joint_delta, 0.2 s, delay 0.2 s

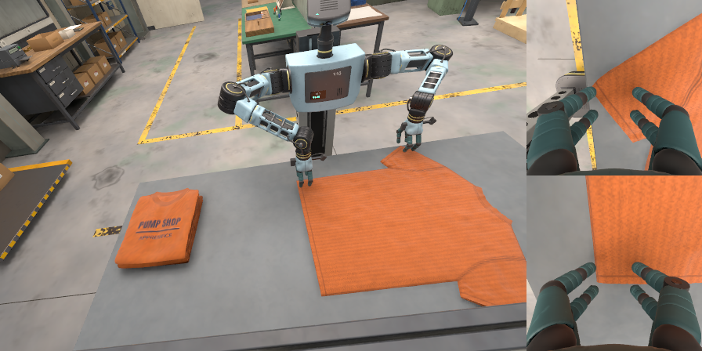R joints 111 42 -126 116 96 -64 68, 411 -158 846, -1 0 -100, 100 0 -1, 47, tips 19 -32 131, 19 31 131, -19 31 131, -19 -31 131. L joints 108 103 -124 142 -105 83 41, 285 333 846, 0 0 -100, 100 0 0, 47, tips 19 32 131, 19 -31 131, -19 -31 131, -19 31 131. Torso joints 648. Base. Camera 1134 -273 1635, -70 -5 -71, 6 99 -13

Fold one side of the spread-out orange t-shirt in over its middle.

R455496502488460515511498t500502500i500499500m500499500r500501500 L444478491482462443511497t500499501i500501500m500501500r500499500 T501 B500500500
